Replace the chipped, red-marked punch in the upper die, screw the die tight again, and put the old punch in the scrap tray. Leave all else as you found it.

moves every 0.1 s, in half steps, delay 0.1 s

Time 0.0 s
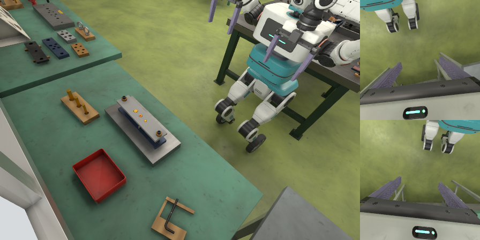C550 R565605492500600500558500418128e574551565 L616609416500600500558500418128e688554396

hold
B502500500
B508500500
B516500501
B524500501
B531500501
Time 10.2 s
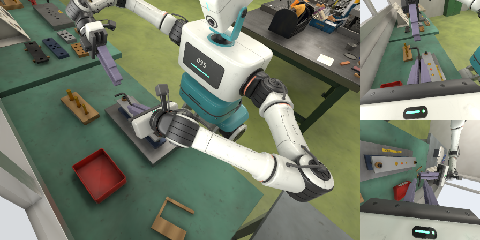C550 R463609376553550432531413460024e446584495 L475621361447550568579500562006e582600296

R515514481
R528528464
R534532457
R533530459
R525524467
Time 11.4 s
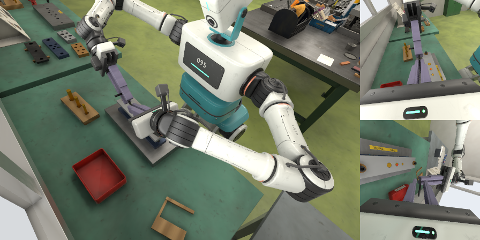C550 R472617365553550432531414460024e443583486 L475621361447550568579500562006e582600296

hold
hold
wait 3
L500500500500500500520
hold
hold
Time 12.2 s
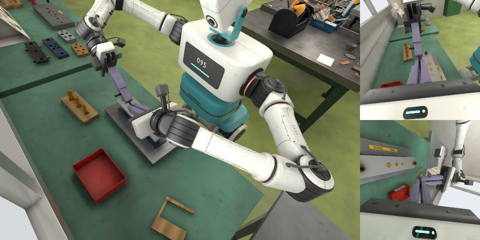C550 R472617365553550432531413461005e443583485 L475621361447550568579500562006e582600296

hold
hold
hold
L509492490
L524478469
L542470447502496492500
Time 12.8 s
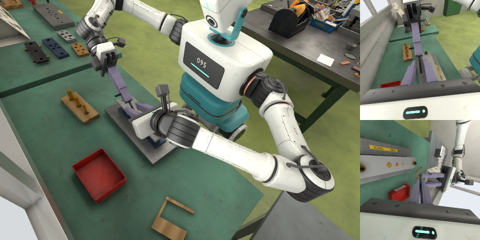C550 R472617365553550432531414460005e443583485 L475620360447550568579500562026e583600295

L558472432504488476500e553476501
R498502510516508502500 L566486426505474456500e552462505
R491504529544520505500 L575502424508458434500
R486502546566534508500 L582514420509444424500
R481502557577546513500e561378472 L583518418505436423500
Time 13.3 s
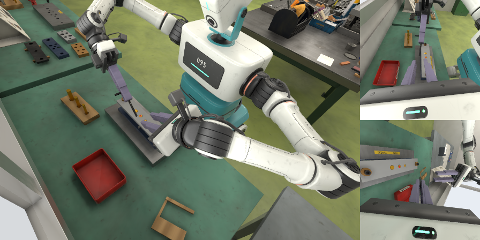C550 R471618367548561437529421446005e445576485 L492615342452563561561474575026e596593296

R477500564578554520500e572380459 L580518419502432426500
R477496566574560527500e565406448 L578516419499430432500
R477494564566560531500e546440441 L572514428496432441500
R478492561558558533500e542452439 L563512440495440453500
R483492549544550530500e536464447 L547508452494454466500
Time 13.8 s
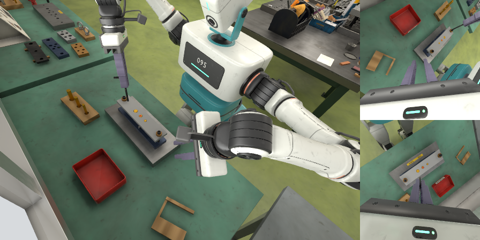C550 R466617384508597479496479402005e461550474 L513619321470588538480456588026e604586299

R489492534529534524500e526478461 L534504465493468478500
R493498521516520517500 L517504482495480486500
R496500507 L506502493
hold
R500500500
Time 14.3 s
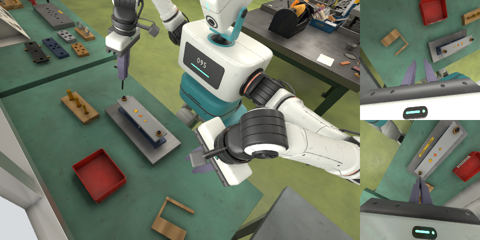C550 R463616393486599504469500405005e468544465 L522621313479594527449465579026e606584300

hold
hold
hold
R500524500
R500548500
R500548500 L500500500
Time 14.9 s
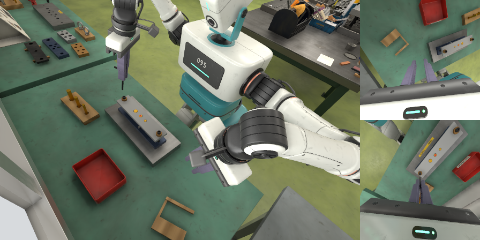C550 R463618393486599504470500405005e467544465 L521621313479594527450466579026e606584300

R500536500
R502522500
R502510499
R503504495
R504504493
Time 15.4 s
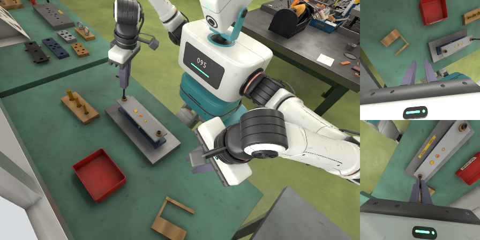C550 R463626393486599504469500405005e465546464 L522621313479594527450466579026e606584300

R504504499
R505502505
R501500502498500493500
R497502497497500489500
R496502499497500487500e487510511
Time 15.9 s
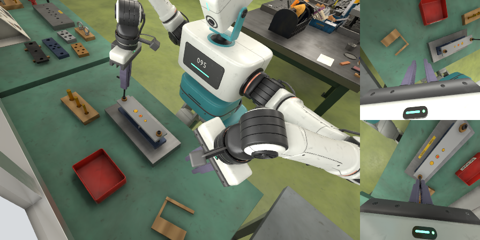C550 R463627393487599504469500405005e464547464 L522621313479594527450466579026e606584300

R496502501495500486500
R495502503495500486500
R495502503495500488500
R496502501498500493500
R498504500500492498500
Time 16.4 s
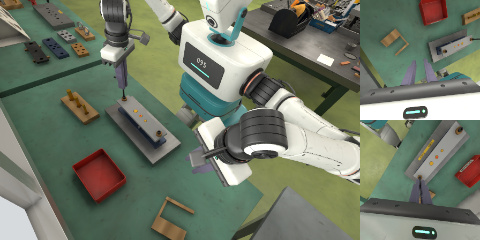C550 R461627393499600500469500405005e460550468 L521621313479594527450466579026e606584300

R498504500500456500500
R498504500500424500500e481520501
R498504500500444500500
R498504500500480500500
hold
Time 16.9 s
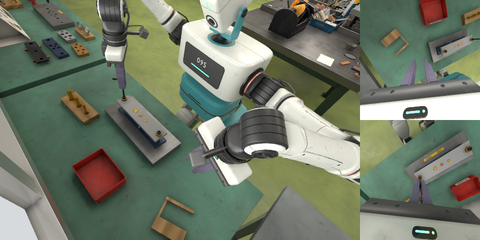C550 R461627393500600500506500400005e457554468 L522621313479594527450466579026e606584300

hold
R500504500500456502500
R500504498500412502500e482522499
R499504498500398500500
R499504498498396500500e480526499
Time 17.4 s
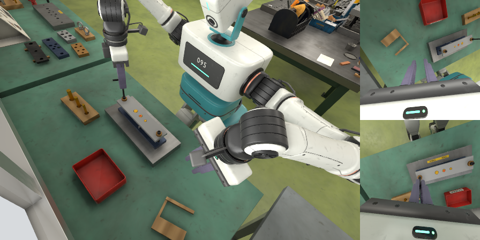C550 R461627393500600500539501408005e455556468 L522621313479594527450466579026e606584300

R499504498498396500500
R501504496498404500500
R501504496498440500500e492514500
R501504496498478500500
hold
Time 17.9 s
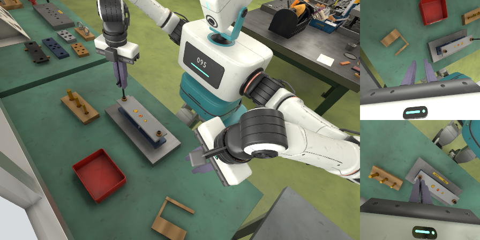C550 R461627393500600501595500468005e451562467 L521621313479594527450466579026e606584300

hold
R501486496
R504468493498502500500
R520460478498520501500
R537468462501544504500
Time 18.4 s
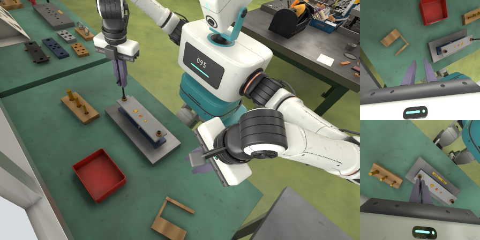C550 R462624393500600500595500469005e451561467 L521621313479594527450466579026e606584300

R555480440500566506500e546452433
R566490426500580508500e561448421
R571492423498584508500e569454416
R574492422496586509500e575462418
R574492422494588509500e583470418
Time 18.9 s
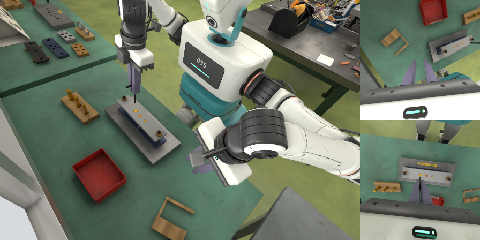C550 R477618376494600503558505419005e465549448 L522621313479594527450466579026e606584300

R571494423494586509500e588480421
R566494428492578508500e584490429
R557494438492568508500e577498439
R542496455494552507500
R528496470495534503500
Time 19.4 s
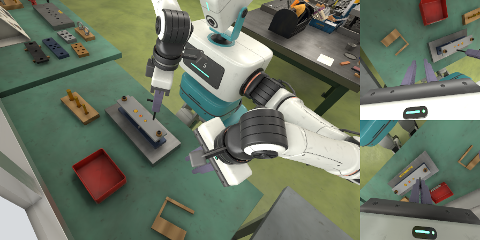C550 R496616356488599504485503401005e489545427 L522621313479594527450466579026e606584300

R512498485496516501500
hold
R500500500500500500500
hold
hold
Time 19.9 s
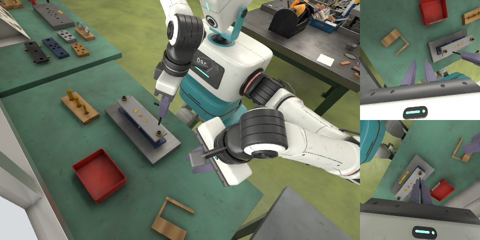C550 R499616352487599504469500405005e494546423 L521621313479594527450466579026e606584300

hold
R500524502
R500548502
R498548501
R500536500
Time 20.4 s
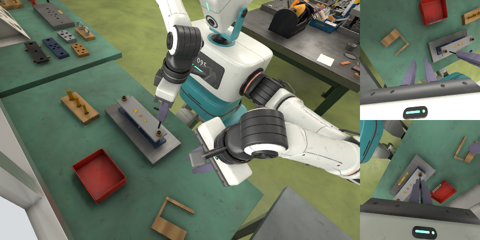C550 R499623352487599504470500405005e492546422 L521621313479594527450466579026e606584300

R502520499
R502510499
R503506495
R504506493
R504506501
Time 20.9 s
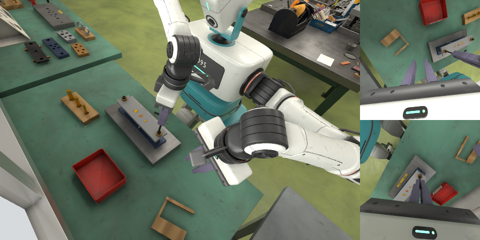C550 R500626352486599504469500405005e492548421 L522621313479594527450466579026e606584300

R507506506
R503506503498500493500
R496502499499500489500
R494502499499500487500e482502508
R495502503497500489500
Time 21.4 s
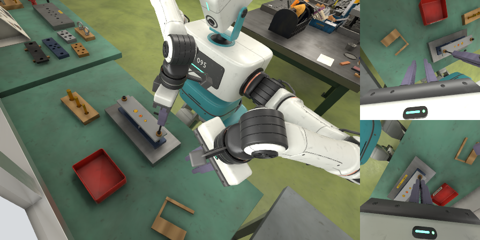C550 R499627352491600503469500405005e490548422 L521621313479594527450466579026e606584300

R495502503495500488500
R493502502497500489500
R495504503500500492500
R496506501500492498500
R498506501500456500500
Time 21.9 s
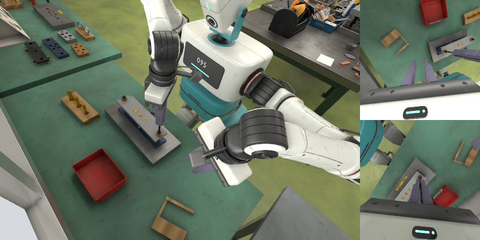C550 R498627353501600500470500405005e484548426 L522621313479594527450466579026e606584300

R498506501500418502500
R498506501502400500500e472524495
R498506500502396500500
R500506500501396502500
R500506500500398500500e477524494
